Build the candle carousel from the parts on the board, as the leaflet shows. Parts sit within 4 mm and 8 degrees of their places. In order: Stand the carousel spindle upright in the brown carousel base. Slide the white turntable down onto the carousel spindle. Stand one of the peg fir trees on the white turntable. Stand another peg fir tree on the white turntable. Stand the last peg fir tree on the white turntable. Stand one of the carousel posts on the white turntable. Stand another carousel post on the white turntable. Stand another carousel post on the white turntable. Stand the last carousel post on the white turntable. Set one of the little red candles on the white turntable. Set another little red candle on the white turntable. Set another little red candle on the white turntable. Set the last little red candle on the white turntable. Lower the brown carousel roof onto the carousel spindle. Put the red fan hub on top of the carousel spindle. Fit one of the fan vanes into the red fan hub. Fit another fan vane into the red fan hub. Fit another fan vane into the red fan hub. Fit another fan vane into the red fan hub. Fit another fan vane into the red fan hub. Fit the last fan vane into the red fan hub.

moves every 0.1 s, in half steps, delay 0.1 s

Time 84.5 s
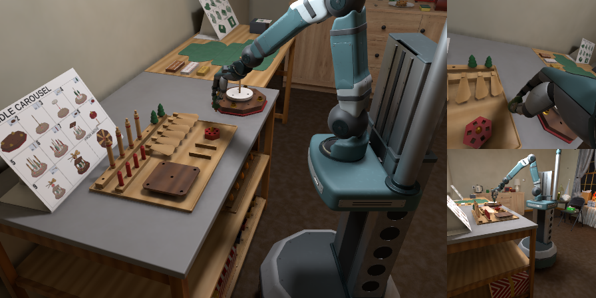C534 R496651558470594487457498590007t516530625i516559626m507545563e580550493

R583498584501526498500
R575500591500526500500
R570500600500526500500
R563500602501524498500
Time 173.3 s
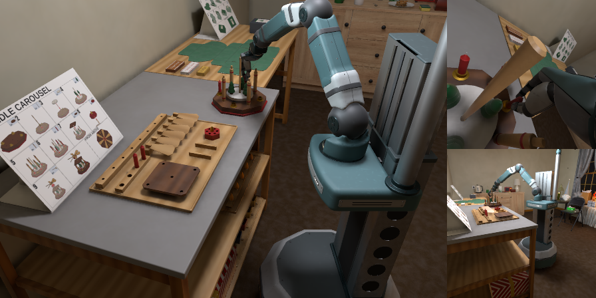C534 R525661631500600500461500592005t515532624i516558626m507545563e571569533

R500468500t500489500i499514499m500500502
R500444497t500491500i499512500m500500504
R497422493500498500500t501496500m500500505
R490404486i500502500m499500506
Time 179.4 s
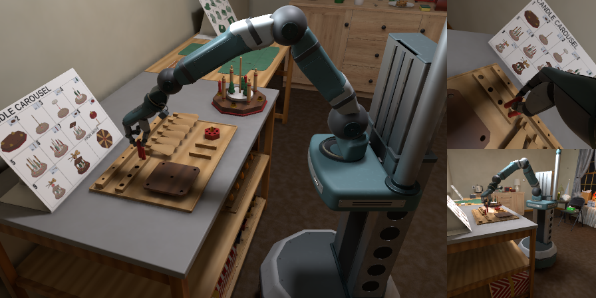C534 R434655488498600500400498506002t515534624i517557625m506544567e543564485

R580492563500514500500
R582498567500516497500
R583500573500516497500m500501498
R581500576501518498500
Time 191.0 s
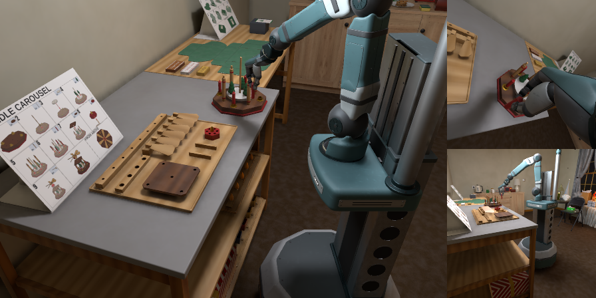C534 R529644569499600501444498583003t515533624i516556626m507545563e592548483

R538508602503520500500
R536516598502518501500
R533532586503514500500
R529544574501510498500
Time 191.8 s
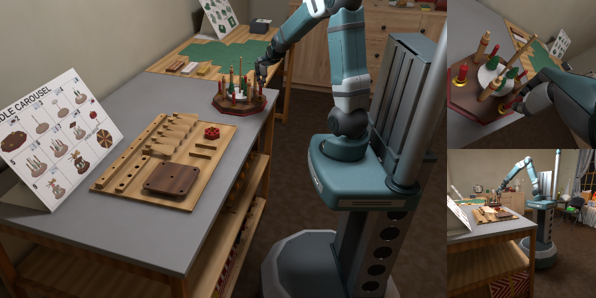C534 R540656601500600501462499593003t515533624i516556626m507545563e582553508

hold
hold
R502502501502502501500
R500504503502504504500
R500508503502504504500
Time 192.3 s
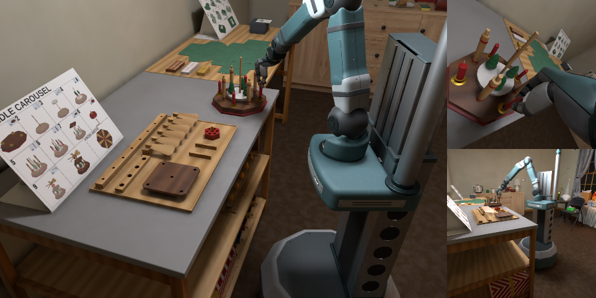C534 R540656601499600502463498593003t515533624i516556626m507545563e582553508

R502510501
R500512500
R500512500
R500512500
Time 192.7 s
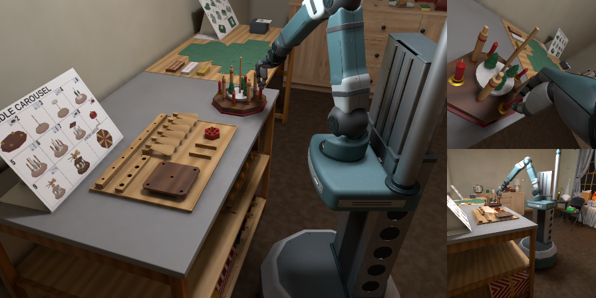C534 R540658602497600503464496593003t515533624i516556626m507545563e581554509

R500512500
R500510500
R500510500
R500508500
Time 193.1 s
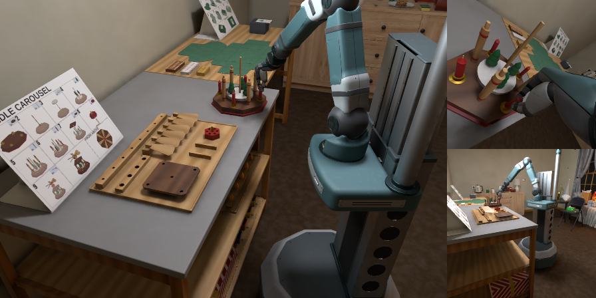C534 R540661602497600503464497593003t515533624i516556626m507545563e581554511

hold
hold
R500500500t502510497i502490496
R500498500t501503499i501497499
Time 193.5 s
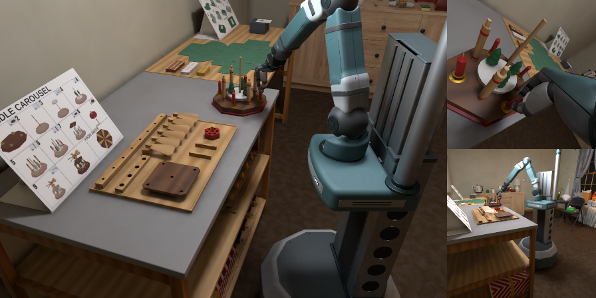C534 R540662602497600503464496593003t515533624i516556626m507545563e581555511

Rt500499500i500501500
R500494500t499497500i499503500
R500484500t500495500i499505500
R500468500t500483500i499519499m500501503
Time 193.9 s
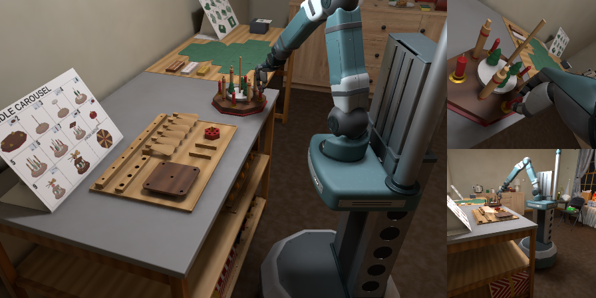C534 R540661602497600503464496593006t515531624i516558626m507545563e581554511

R496446495t500488500i499516499m500499504
R491426489498498499500t500494500m500499508
R479418474498494499500i500503500m500499508
R466422457500490500500
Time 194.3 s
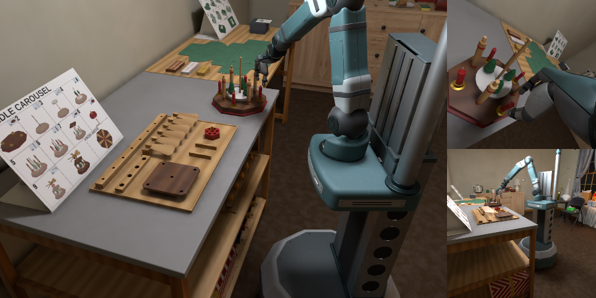C534 R539650601497600502464497593026t515518624i515574625m507544567e583552505

R453436441500484500500m499500503
R444450430498480499500
R436466421498478499500m500500501
R430480415498476499500m500500501
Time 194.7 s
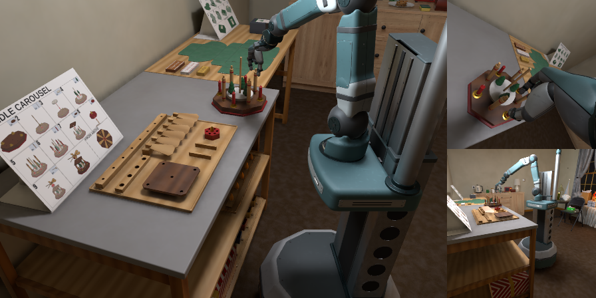C534 R530636589498600502454497589025t515519624i515575625m506543573e587549492

R429488409498474499500i500499500
R430494405498474499500
R435494401497474500500
R440494397497474500500
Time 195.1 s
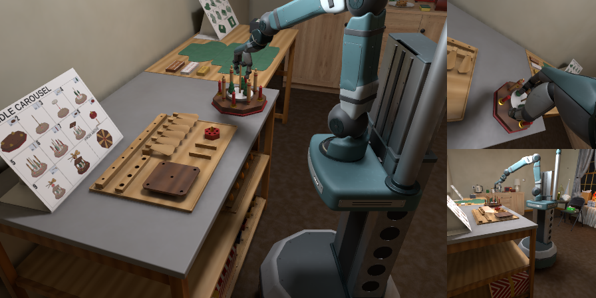C534 R518632573498600502440498580025t515519624i515575625m506543574e590549485

R445494393498472499500
R450496390498470499500
R456496389500470500500
R460496387497470500500
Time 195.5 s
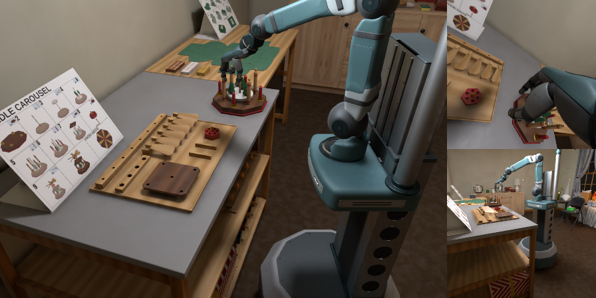C534 R506631548499600501423499564025t515519624i515574625m506543574e595549480

R462494386497470500500
R465494386498470499500
R469496383498468499500
R471496380498468499500
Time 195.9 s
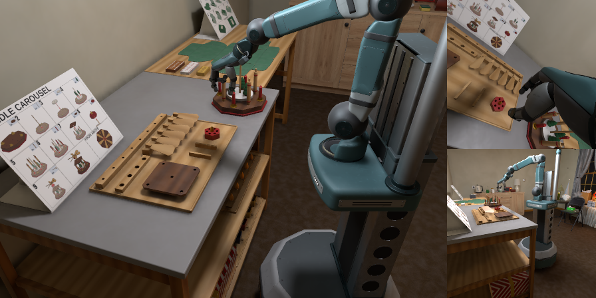C534 R499629525500600500411499545025t515519624i515574625m506543574e601549477

R474496380497468500500
R479496380497468500500
R481498384498468499500
R481502391498470499500
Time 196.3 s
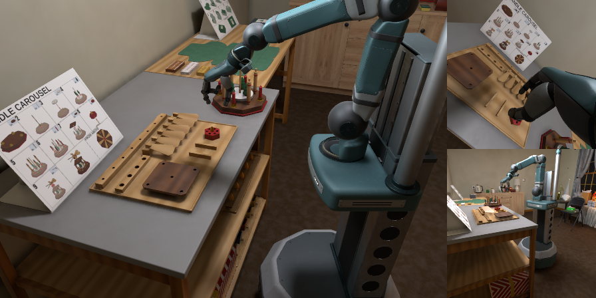C534 R494628502500600500403500523025t515519624i515574625m506543574e605549479

R483512415498478499500
R490520442497486500500
R496516468
hold
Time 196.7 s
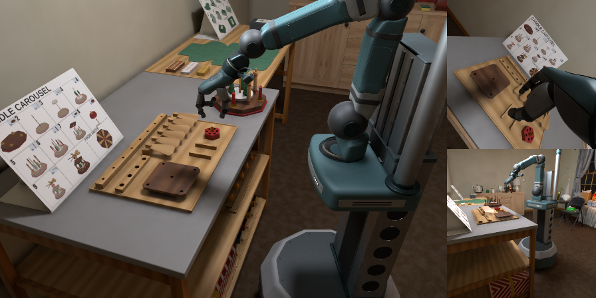C534 R492630485501600500400501506025t515519624i515574625m506543574e604549481

R499502494500498500500
hold
hold
hold
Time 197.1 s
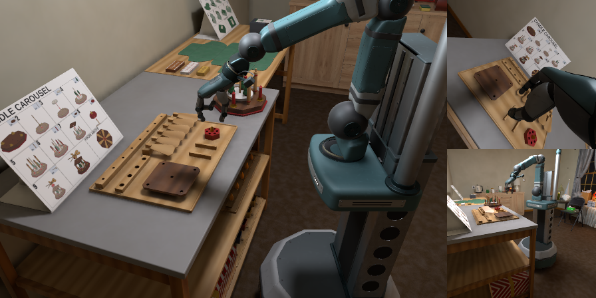C534 R491631483501600500400501505025t515519624i515574625m506543574e603549481

hold
B500500502
B499500507
B497500516
B496500525
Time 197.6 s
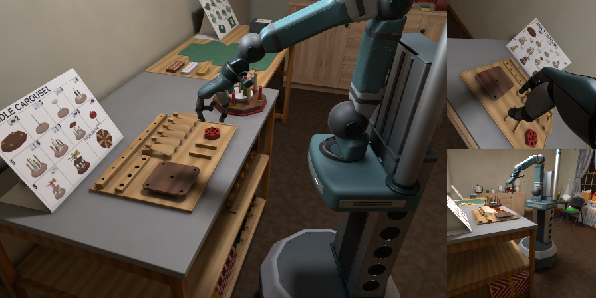C534 R492631481501600500400501504025t515519624i515574625m506543574e603549481

R501498498 B495500533
B494500540
B493500547
B492500554
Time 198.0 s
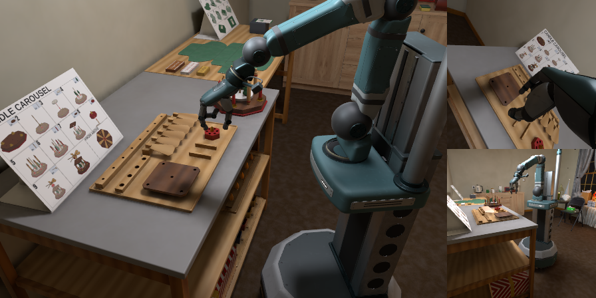C534 R494631471501600500400501495025t515519624i515574625m506543574e606549481

B491499560
B490499565
R501500498 B489499569
B489499573
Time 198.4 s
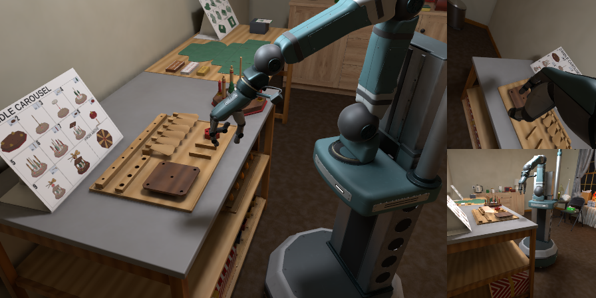C534 R503631448501600500403501474025t515519624i515574625m506543574e610549481

B488499577
B488499580
B487499581
B487499582
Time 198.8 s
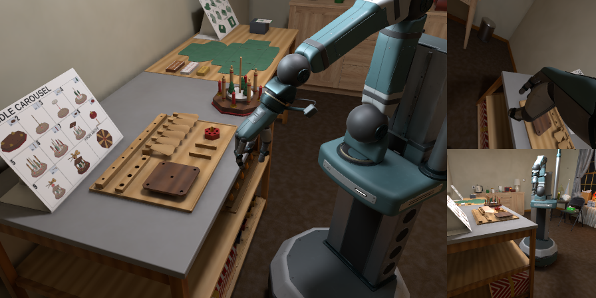C534 R519631425501600500412501452025t515519624i515574625m506543574e615549482

B487499582
B488499582
B488499580
B488499577
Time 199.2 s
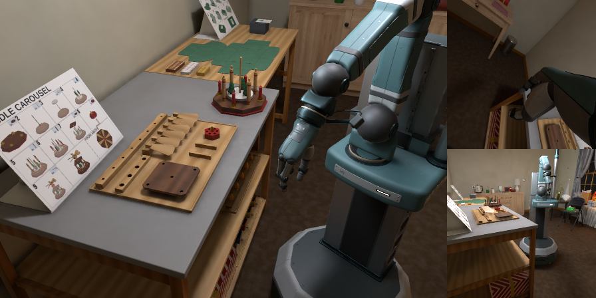C534 R542631406501600500427501432025t515519624i515574625m506543574e620549484

B489499574
B490499569
B490499565
R500500500 B491499559
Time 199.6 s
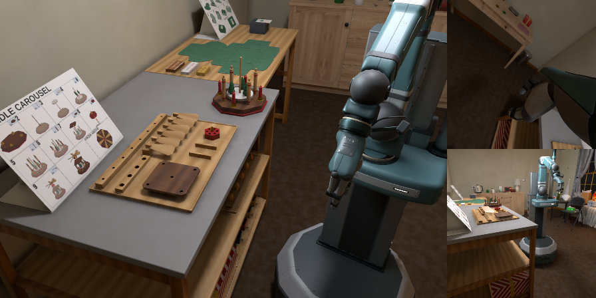C534 R565631393501600500444501417025t515519624i515574625m506543574e624549488

B492499553
B493499546
B494499539
R500500500 B495499532
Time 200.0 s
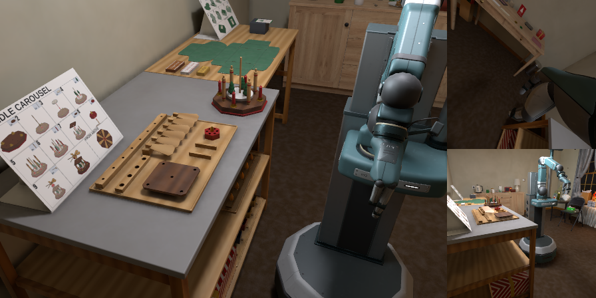C534 R582631388500600501457501410025t515519624i515574625m506543574e627549491

B496499524
B498499516
R497500500 B499500508
B503500502
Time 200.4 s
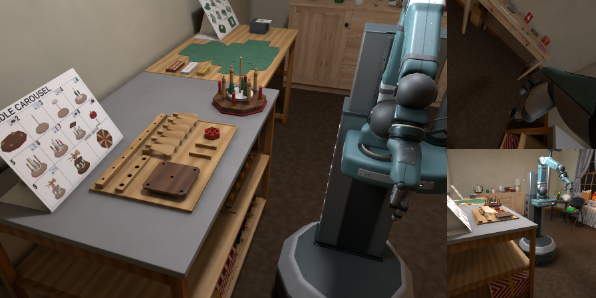C534 R590631387500600500463501407025t515519624i515574625m506543574e628549492

B511500500
B522500500
R500502497 B533500502
B542500503
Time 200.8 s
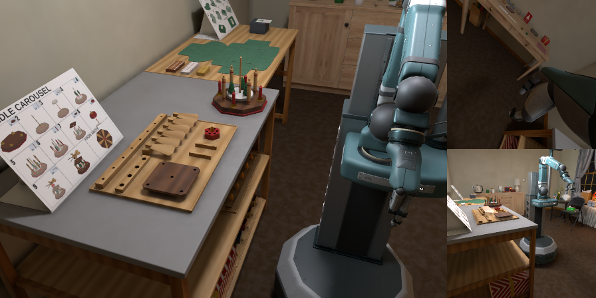C534 R587631381500600500462500407025t515519624i515574625m506543574e626549488

B549500503
B556500502
B562500501
B565500501
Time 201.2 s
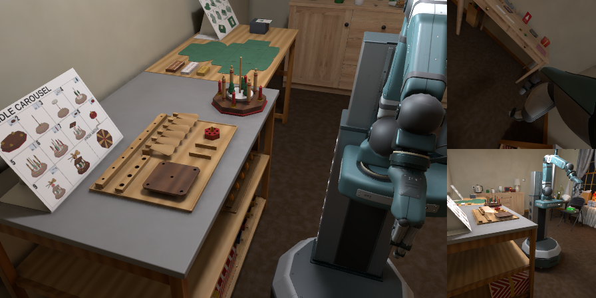C534 R580631360500600500463500407025t515519624i515574625m506543574e619549468

B567500501
B567500500
B566500500
B562500500
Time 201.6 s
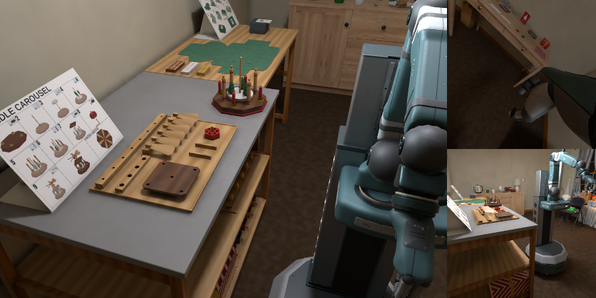C534 R570631332500600501463501407025t515519624i515574625m506543574e609549441

B558500500
B551500500
B544500500
B535500500
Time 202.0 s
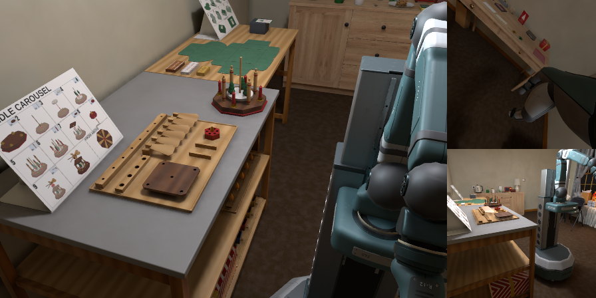C534 R561631309500600501462501407025t515519624i515574625m506543574e600549417

B525500500
B515500500
hold
B500500494
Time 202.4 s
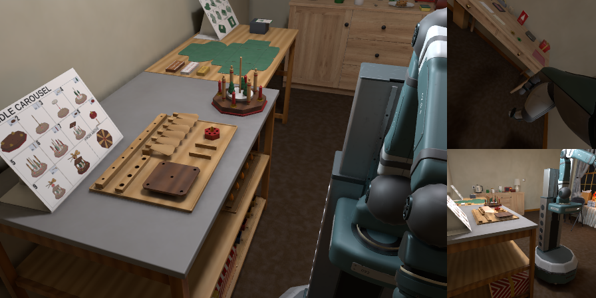C534 R558631300500600501463501407025t515519624i515574625m506543574e596549406

B499500485
B500500475
B500500467
B500500460
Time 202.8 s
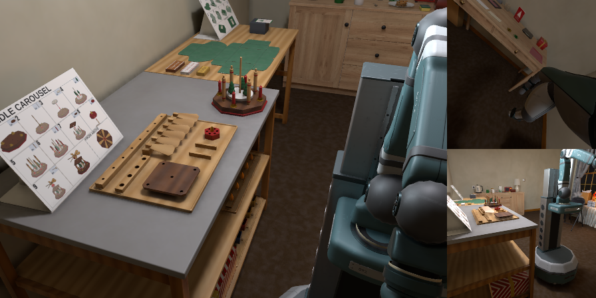C534 R553631302500600501458501409025t515519624i515574625m506543574e596549406

R499500502 B500500453
B500500447
B500500441
B500500436
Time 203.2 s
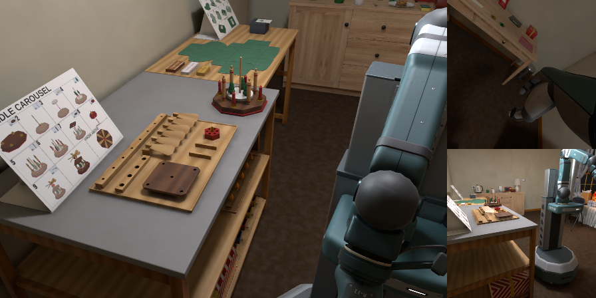C534 R538631310500600501445501416025t515519624i515574625m506543574e596549406

B500500431
R497500500500502500500 B500500426
B499500423
B499500421
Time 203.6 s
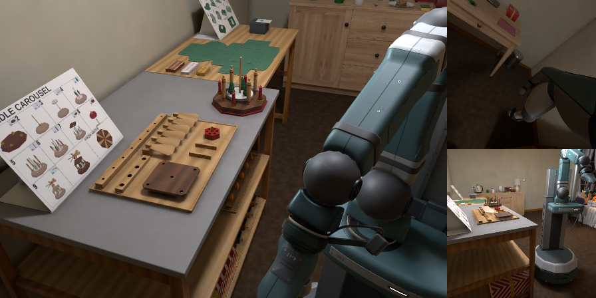C534 R517631325501600500428501430025t515519624i515574625m506543574e595549406

B500500419
R500500500500500500500 B500500417
B500500418
B500500419
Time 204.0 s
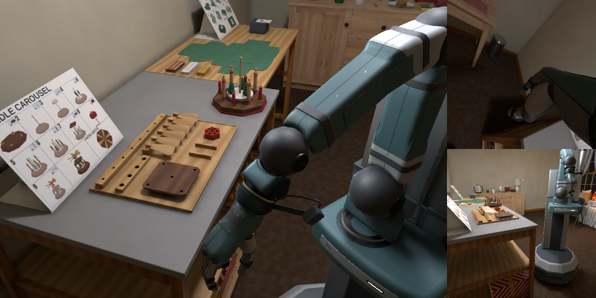C534 R499631348501600500413501450025t515519624i515574625m506543574e594549407

B500500421
B500500423
B500500427
B499500431
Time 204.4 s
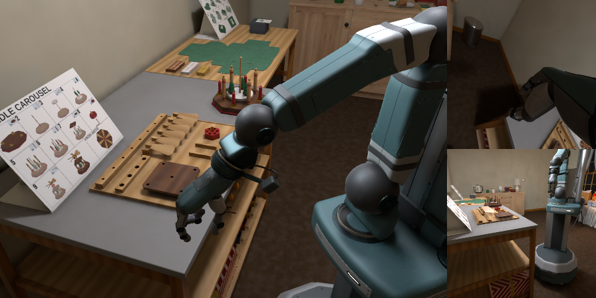C534 R488631370501600500405501469025t515519624i515574625m506543574e594549408

B499500436
B500500442
R500500500 B500500449
B500500456
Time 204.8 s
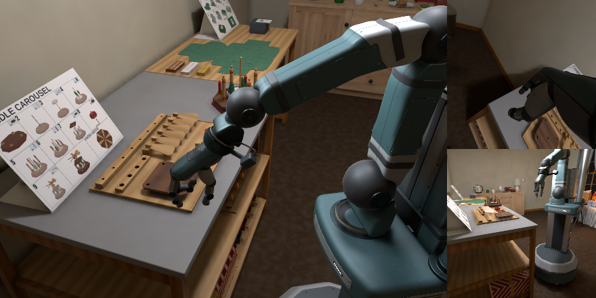C534 R483631392501600500401501489025t515519624i515574625m506543574e593549409

B500500463
B500500470
R500500500 B500500479
B500500487
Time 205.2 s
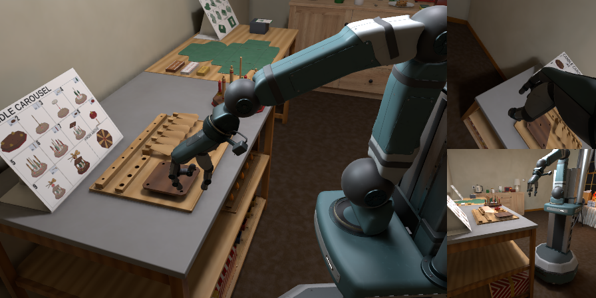C534 R481631406501600500400501501025t515519624i515574625m506543574e593549409

R500500497
hold
hold
hold
hold
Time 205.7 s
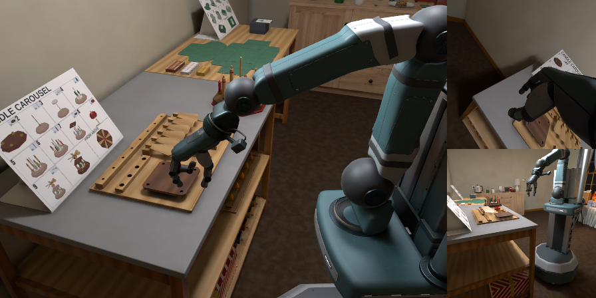C534 R481631408501600499400501503025t515519624i515574625m506543574e593549409

Rt500496501i500505501
Rt500486501i500516501
Rt500476500i500525500
Rt500474498i500523498
Rt500482497i501515497
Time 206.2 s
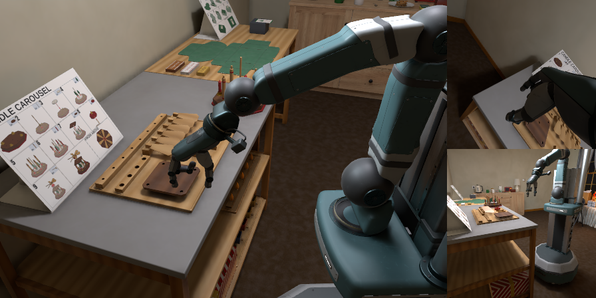C534 R481631408501600499400501503046t515506626i515591627m506543574e593549409

hold
Ri500503499
hold
hold
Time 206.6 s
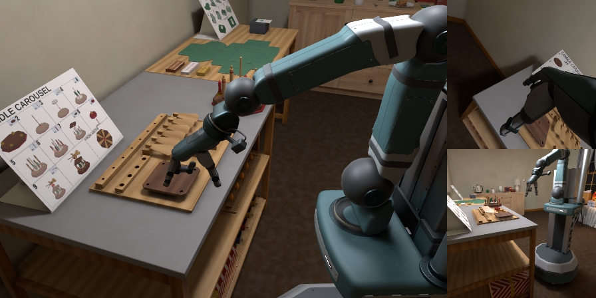C534 R481631408501600499400501503071t515488623i515605624m506543574e593549409

R500490507494508498500t500510501i500496501
R498484513489520495500
R498492523483532493500t500509501i500495501
R497504532477544491500t500507501i500492501
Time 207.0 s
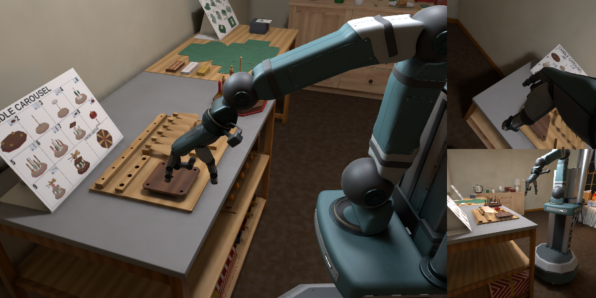C534 R481629409503600494401503513061t515497624i515602625m506543574e593549409

R496512537474552489500t500507499
R497516539472556488500t500506498i500495500
R497518542474556489500t500505495i500496500
R499518543475556490500t500504493i500496499
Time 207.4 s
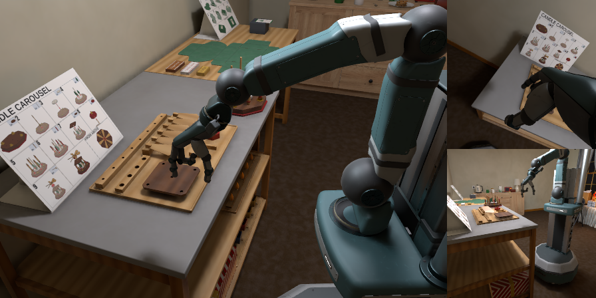C534 R481632416504596472414518548048t515505623i515593626m506543574e589549409

R500518542475558490500i500495497
R500518542475558490500t500504493i500495494
R501520540477558491500t500506491i500495492
R501520540479560492500t500506491i499496492
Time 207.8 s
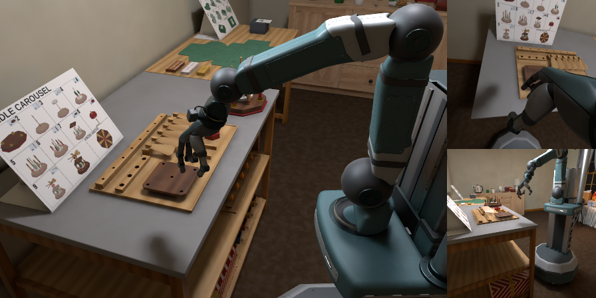C534 R480636423495589454444535575039t516510614i516586621m506543574e583548409

R503518541480560491500t500506494i499496493
R501518540480560491500t500504497i500496493
R501520540480560491500t501504499i501496493
R503520538482560490500t501505499i501496495
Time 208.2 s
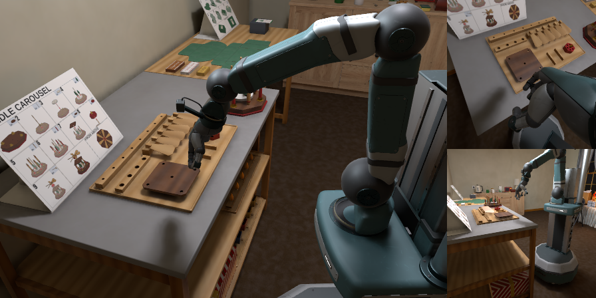C534 R479640431477582447484551585029t516517607i515580611m506543574e578549411

R503518538482560490500i501496498
R503518538484560489500i500496500
R501520537485560490500t500502500i501495500
R499520536487562491500i501495500
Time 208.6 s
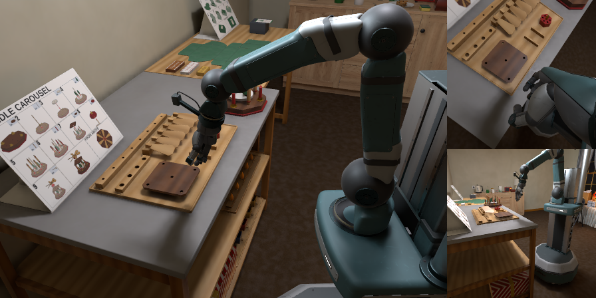C534 R479644439460577451526561575023t517522606i516575608m506543574e572549413

R500518534488562489500i501495500
R500518534488562486500t500496500i501495500
R500518534490562486500i500495500
R499518533492562487500i500495500
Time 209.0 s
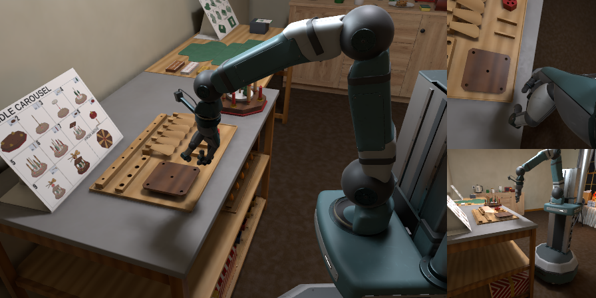C534 R479647446448578464557563553019t517522606i517569608m506543574e566550416

R497518532493562485500i500495500
R497518532494562484500i501495500
R497520532496560485500i501495500
R495522531499560484500i501495500
